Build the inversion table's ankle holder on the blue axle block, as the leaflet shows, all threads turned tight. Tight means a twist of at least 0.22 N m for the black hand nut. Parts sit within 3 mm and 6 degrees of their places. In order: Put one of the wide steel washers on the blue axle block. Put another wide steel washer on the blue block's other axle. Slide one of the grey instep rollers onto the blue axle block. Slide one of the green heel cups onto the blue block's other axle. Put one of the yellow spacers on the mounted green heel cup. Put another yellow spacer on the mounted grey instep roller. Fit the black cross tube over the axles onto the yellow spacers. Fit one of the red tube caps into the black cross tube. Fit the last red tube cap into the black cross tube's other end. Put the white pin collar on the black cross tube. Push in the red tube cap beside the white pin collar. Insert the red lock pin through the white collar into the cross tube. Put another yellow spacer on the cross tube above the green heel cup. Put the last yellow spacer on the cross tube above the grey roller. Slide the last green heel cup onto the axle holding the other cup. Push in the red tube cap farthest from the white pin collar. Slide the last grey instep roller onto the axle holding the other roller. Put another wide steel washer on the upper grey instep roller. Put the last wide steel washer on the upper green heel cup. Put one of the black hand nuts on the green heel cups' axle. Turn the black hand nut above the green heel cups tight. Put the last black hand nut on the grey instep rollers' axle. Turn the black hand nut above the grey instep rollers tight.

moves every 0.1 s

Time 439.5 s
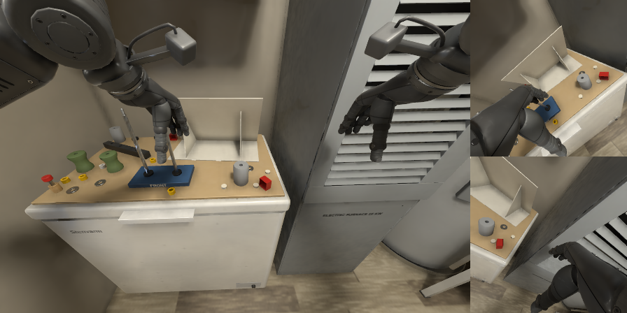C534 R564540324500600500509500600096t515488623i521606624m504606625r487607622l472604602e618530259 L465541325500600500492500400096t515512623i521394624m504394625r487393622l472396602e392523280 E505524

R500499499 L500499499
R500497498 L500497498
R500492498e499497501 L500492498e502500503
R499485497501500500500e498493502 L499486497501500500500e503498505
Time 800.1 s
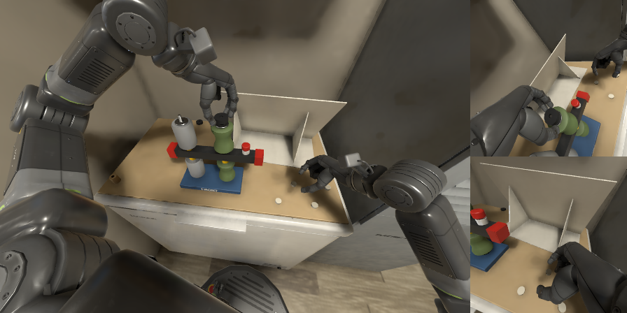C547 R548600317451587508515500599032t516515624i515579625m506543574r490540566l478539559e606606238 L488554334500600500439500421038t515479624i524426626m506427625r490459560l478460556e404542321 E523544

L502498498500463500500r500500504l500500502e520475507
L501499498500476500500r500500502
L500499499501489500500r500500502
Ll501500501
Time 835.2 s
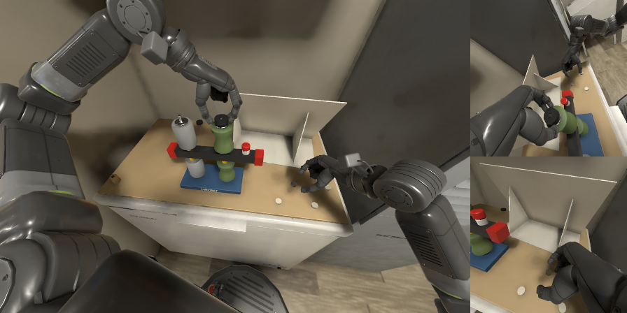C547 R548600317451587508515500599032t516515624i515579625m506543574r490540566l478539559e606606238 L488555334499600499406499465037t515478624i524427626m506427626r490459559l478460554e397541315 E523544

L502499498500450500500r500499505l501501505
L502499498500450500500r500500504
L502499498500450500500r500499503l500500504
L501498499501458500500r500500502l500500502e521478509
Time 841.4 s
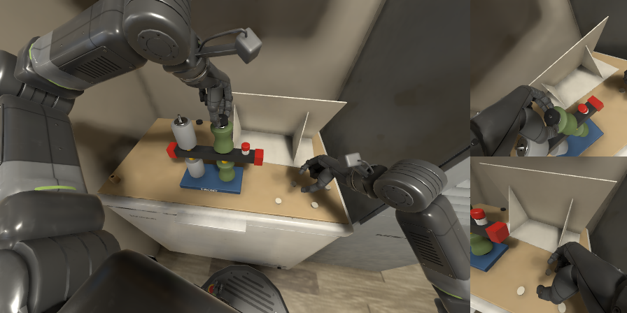C547 R548599317451587508515500599032t516515624i515579625m506543574r490540566l478539559e606606238 L488554333500600500471500404032t515476625i524429626m506430626r490460566l479460560e406529318 E523544

L500500498500518500500t500494498i500505498m500505498
L500499498500531500500t501482495i499511497m500510496r500500498l500500498
L499499499500542500500t502473490i498517496m499517494r500500497e478517488
L499499499500548500500t502471490i498517496m499517494l500500497
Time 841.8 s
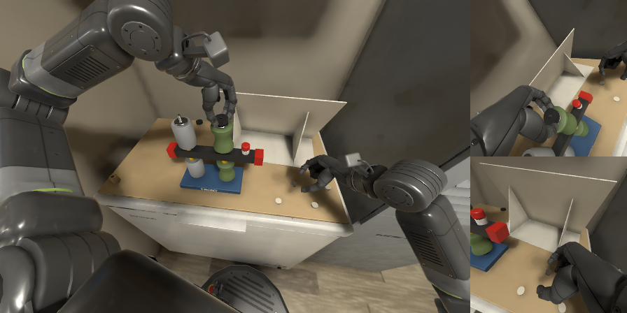C547 R548599317451587508515500599032t516515624i515579625m506543574r490540566l478539559e606606238 L488555333500600500441499419028t516474624i524431625m506431625r490460565l479460559e399535315 E523544

L499499499500551500500r500500497
L500499499500552500500r500500497l501499498
L500499499500552500500r500500497l501499498
L500499499500552500500t501471489r500500497l500499498
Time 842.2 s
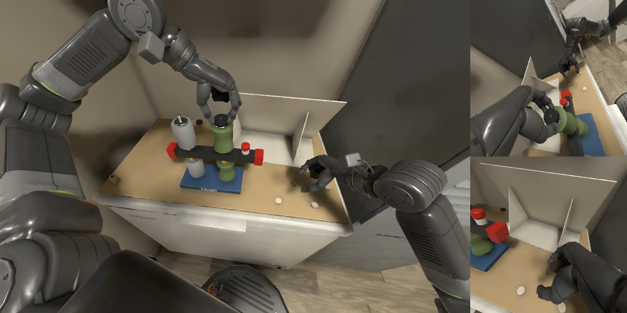C547 R548599317451587508515500599032t516515624i515579625m506543574r490540566l478539559e606606238 L488555334499600500401499488027t516474624i524432625m505432625r490460561l479460555e398541316 E523544

L500499500500553500500e523504518
L500499500500553500500r500499497l500500498
L500499499500552500500
L501499499500552500500i497516495l500499498e540501521
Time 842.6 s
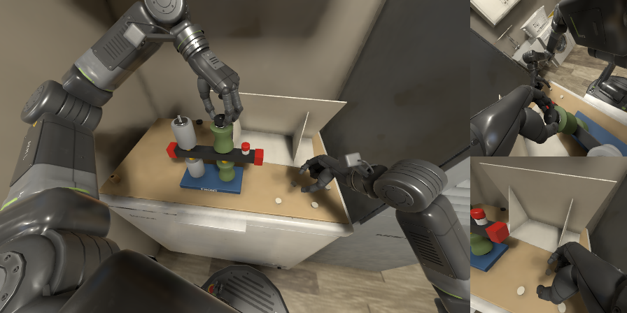C547 R548599317451587508515500599032t516515624i515579625m506543574r490540566l478539559e606606238 L488555334500600500420500560027t516473624i524432626m505432626r491459558l479459553e410543324 E523544

L501499499500548500500
L501499499501538500500r499499499l500499498
L501499499501525500500
L500499499501512501500
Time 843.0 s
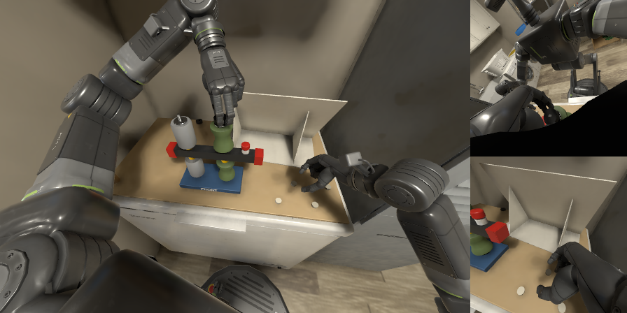C547 R548599317451587508515500599032t516515624i515579625m506543574r490540566l478539559e606606238 L488554334500600500464500593027t516473624i524432626m505432625r490458556l478458551e423543330 E523544

Lr500498499
hold
hold
L500499499500499500500t500485496i499508498m501508497r500501500
L500499499500497500500t501500500i500501500m500501500
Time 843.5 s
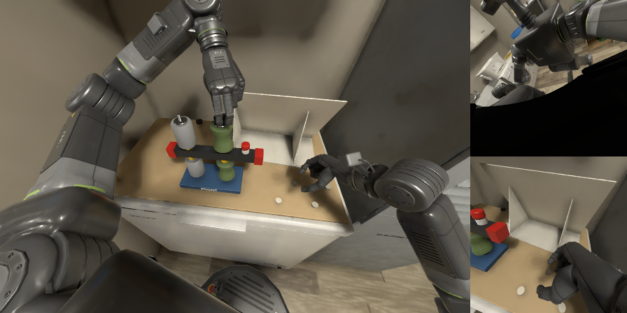C547 R548599317451587508515500599032t516515624i515579625m506543574r490540566l478539559e606606238 L488554334500600500466500594027t516474624i524432626m505432625r490457556l478458550e424542330 E523544

L500499499500490500500t500501500i500499500m500499500e490496496
L500499499501481500500t500501500i500498500m499499500
L499499499501466500500t500501500m500498500
L499499499500452500500t500502500i499498500m500498500
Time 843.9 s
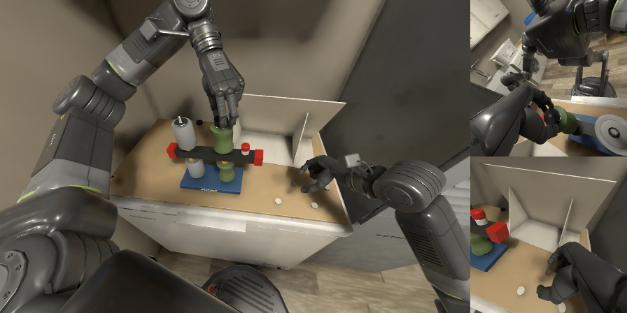C547 R548600317450587508515500599032t516515624i515579625m506543574r490540566l478539559e606606238 L488555334499600501441499581032t516477624i524429626m505430626r490458556l478458550e417543328 E523544

L499498498500445499500t500505500i499496500m501496500r500501502l501502502
L499498497500443499500t499504500i500497500r500501506l501502505e458497476
L500498497501442500500t499502500m501499500r500501505l500501504
L500499498501443500500i500501500l500501503
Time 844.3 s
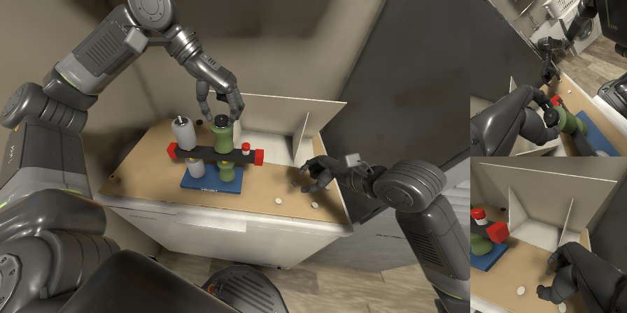C547 R548600317451587508515500599032t516515624i515579625m506543574r490540566l478539559e606606238 L488555334499600500403499523040t516480624i524425626m506426626r490459560l479460554e401542318 E523544

L501499498500443499500r500500502l500501504
L501499498500443499500r500500502l501501504e493486491
L502498498500442500500r500500502
L502498498500444500500r500500502
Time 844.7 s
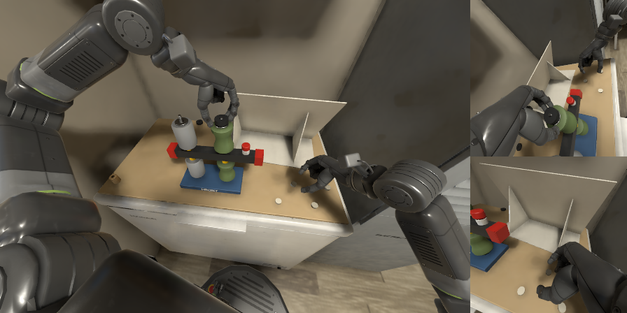C547 R548600317451587508515500599032t516515624i515579625m506543574r490540566l478539559e606606238 L488555333499600499424499435039t515480624i523426626m506427626r490459563l479461559e398537315 E523544

L502499498500450499500r500500502l500500501
L502499499501459500500r500500502e523478510
L501499499500476500500
hold
